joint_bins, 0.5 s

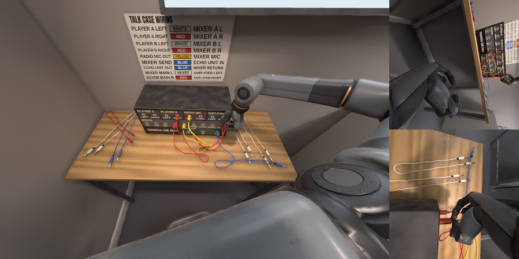R joints 47 92 -60 111 -84 69 -7, 470 -270 963, 50 45 -74, -63 -40 -67, 0, tips 15 37 107, 24 51 109, 6 45 63, -14 43 56. L joints -53 24 -25 74 -28 67 129, 83 147 736, 21 -96 20, -87 -9 49, 12, tips 17 -26 108, 26 -66 109, 6 -44 75, -13 -40 66. Torso joints 691. Base. Head -16 52. Camera 117 -20 1439, 59 -17 -79, -28 -96 0

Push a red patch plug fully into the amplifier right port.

129 126 128 127 125 127 133 0 128 128 128 128 128 128 128 128 128 128 128 128 128 128 128 128 128 127 128 33 128 128 128 128 128 128 128 128 128 128 128 128 128 128 128 128 128 128
